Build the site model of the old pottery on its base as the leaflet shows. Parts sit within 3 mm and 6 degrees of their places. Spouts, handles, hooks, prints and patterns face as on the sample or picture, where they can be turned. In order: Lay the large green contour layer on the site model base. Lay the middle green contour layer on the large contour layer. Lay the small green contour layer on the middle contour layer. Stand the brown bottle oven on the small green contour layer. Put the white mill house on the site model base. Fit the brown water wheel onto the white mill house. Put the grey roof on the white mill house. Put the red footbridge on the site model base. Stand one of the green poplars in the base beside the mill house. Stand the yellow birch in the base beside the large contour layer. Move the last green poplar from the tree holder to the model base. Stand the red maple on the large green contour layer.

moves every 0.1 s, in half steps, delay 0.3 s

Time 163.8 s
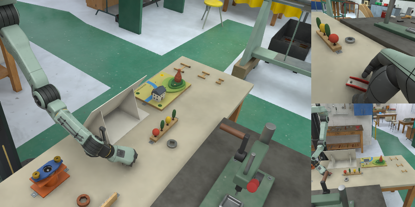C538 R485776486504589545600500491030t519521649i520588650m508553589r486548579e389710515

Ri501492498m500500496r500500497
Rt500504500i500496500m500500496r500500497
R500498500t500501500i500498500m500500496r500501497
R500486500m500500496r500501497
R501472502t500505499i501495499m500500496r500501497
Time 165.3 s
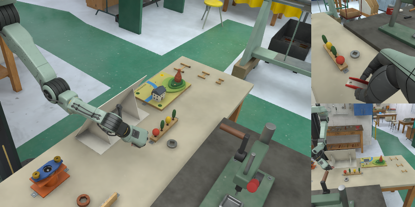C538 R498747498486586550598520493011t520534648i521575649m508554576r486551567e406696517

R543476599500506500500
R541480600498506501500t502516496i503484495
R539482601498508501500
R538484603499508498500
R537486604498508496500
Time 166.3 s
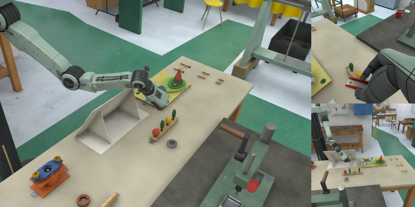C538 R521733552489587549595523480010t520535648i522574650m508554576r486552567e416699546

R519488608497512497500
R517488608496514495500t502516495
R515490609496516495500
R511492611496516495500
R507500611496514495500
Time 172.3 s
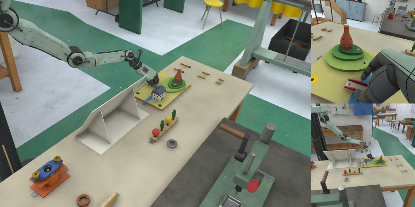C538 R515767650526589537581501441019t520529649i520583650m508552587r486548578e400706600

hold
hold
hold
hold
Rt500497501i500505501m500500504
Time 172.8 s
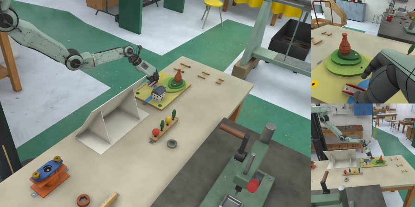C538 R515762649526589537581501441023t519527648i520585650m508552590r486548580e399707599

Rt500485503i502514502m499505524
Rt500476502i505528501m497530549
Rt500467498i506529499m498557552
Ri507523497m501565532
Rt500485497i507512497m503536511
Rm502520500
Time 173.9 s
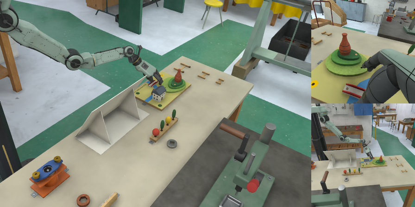C538 R515762649526589537581501441115t519487648i531622650m508625650r486548580e400707599

R464458483t500509501i500494498m500490500
R455450476t500510500m500489500
R449444474t500511500i500495499m500489500
R453448477t500511500i500493500m500489500
R462456482t500511500i500490500m501489500
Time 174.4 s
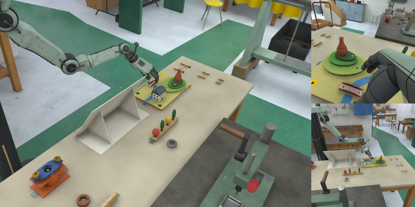C538 R507753645526589537581501441095t519498649i530611650m508613650r486548580e392715595

R473470488t500511500i500490500m501489500
R484482494t500510500i500490500m500490500
R492492497t500509500i500490500m500490500
Rt500509500i500489500m500489500
Rt500509500i500489500m500495500
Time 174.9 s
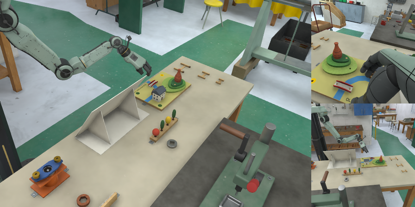C538 R497742641526589537581501441062t519515649i530598650m508595650r486548580e386720591

Rt500509500i500496500m500495500
Rt500503500i500496500m500496500
Rt500503500i500497500m500497500
Rt500504499m500498499r500500499 B503500501
Rt500501500i501500500m500499500r501500500 B509500504
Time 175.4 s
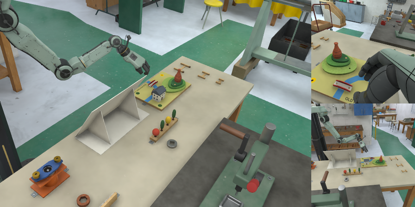C538 R497742641526589537581501441038t519528649i530585650m508584650r486548580e386720591

Rt500501500i501500500r500500501 B516500507
Rr500500501 B523500510
Ri500499500m500501500 B529500512
B535500515
B540501517
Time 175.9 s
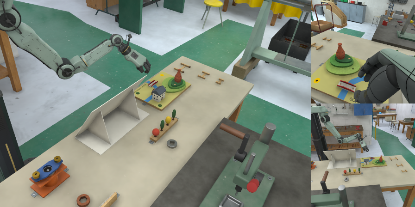C538 R500742648525589537582501443034t519530649i531583650m508582650r487548580e390720597

B545501519
B550501519
B554501521
B557501523
R499500503 B559501524
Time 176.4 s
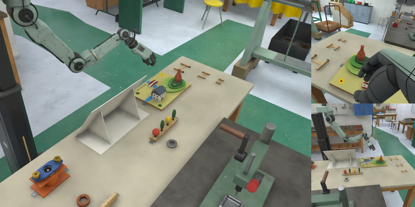C538 R509742676523589539585501448034t519530649i531582650m508583650r487548580e402720618

B562502525
B563502526
B564502524
B564501524
B563501524
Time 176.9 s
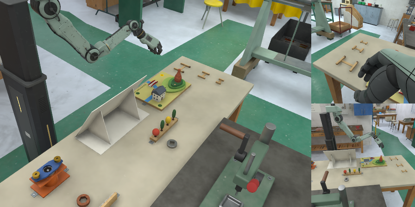C538 R518742718519589541590501457034t519530649i531582650m508583650r487548580e418720650

B561502525
B559502525
B557501521
B553501519
B549501520
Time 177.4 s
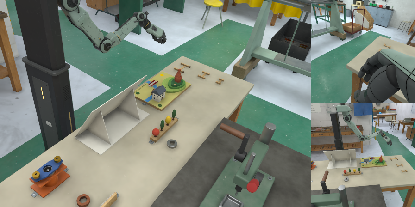C538 R524742761515589542594501465033t519530649i531582650m508583650r487548580e431720683

B544501519
R498498496 B539501515
B534501513
B528501510
B521501508
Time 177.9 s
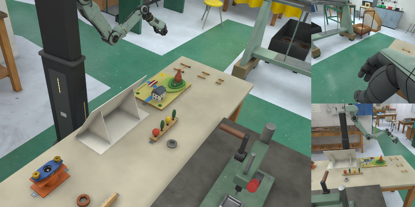C538 R526742794512590543596501472033t519530649i531582650m508583650r487548580e439720710

B515500505
B509500503
B504500500
B504500495
B508500487
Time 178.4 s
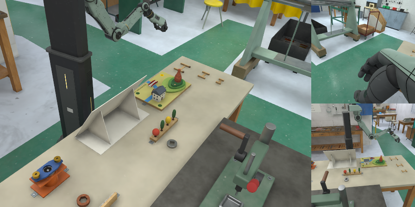C538 R527742807510590543597501475033t519530649i531582650m508583650r487548580e442720721

B514500478
R505504502 B520500469
B525499461
B530499454
B533499449
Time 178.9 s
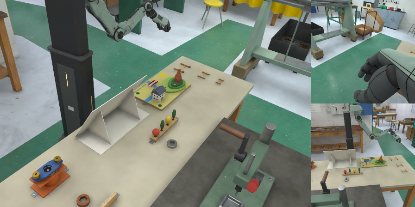C538 R538742804513589543595501469033t519530649i531582650m508583650r487548580e448720723

R502500499 B536498444
B539498438
B541498436
B542497434
B543497433
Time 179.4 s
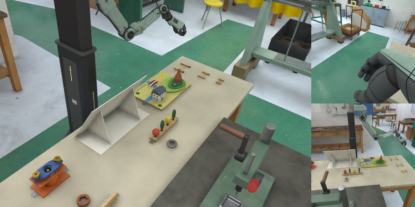C538 R574742790521589539587501451033t519530649i531582650m508583650r487548580e470720728

B543497435
B542497436
B541497438
B539498442
B536498447
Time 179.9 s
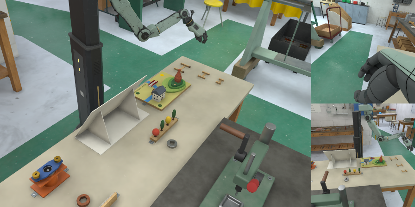C538 R614742762530589533572501431033t519530649i531582650m508583650r487548580e497720729

B532498451
B528498457
B524499464
R498498501 B520499472
B514499479
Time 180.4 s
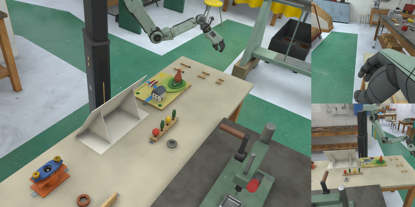C538 R641742733536590526556501417033t519530649i531582650m508583650r487548580e519720724

B509499487
R496498502
hold
R496498502
hold
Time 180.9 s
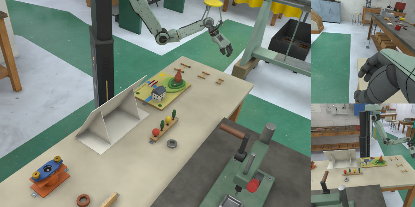C538 R649742722538589524551501414033t519530649i531582650m508583650r487548580e527720722

hold
hold
R493500488498498501500 B500500500
R483500475495496504500
R470500456492496508500
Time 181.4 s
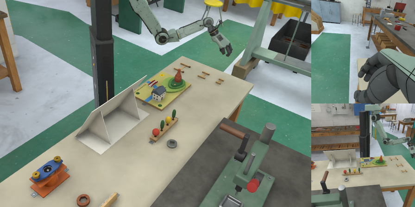C538 R648742723538589523551501414033t519530649i531582650m508583650r487548580e527720722

R462500438489494509500
R453504422487490510500
R445502415486490513500
R442502412484490513500
R444502411484490513500
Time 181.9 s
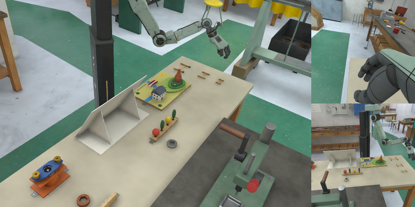C538 R639742709531593518556497417033t519530649i531582650m508583650r487548580e521723717

R444504411484490513500
R444504411484490513500
R444504411484490513500
R444504411482490514500
R445504413482490514500
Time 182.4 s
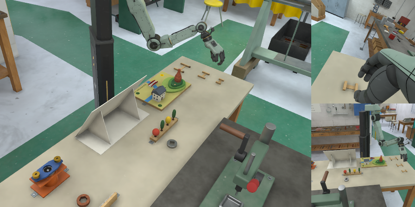C538 R623743684518598506564493424033t519530649i531582650m508583650r487548580e513728709

R443504414484490513500
R443502414484490513500
R442504412484490513500
R444504411484490513500
R444504411482490514500
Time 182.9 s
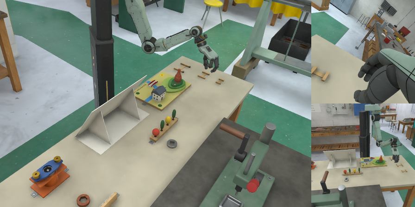C538 R606744658505600492573491432033t519530649i531582650m508583650r487548580e506730703

R445504413482490514500
R443506414484490513500
R442504412483490512500
R442504412483490512500
R443504414484490513500
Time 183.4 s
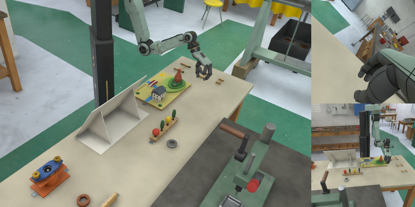C538 R590746633494597477581491441033t519530649i531582650m508583650r487548580e500731698

R443506414482490514500
R444506411482490514500
R442504412484490513500
R443504414483490512500
R443504414483490512500
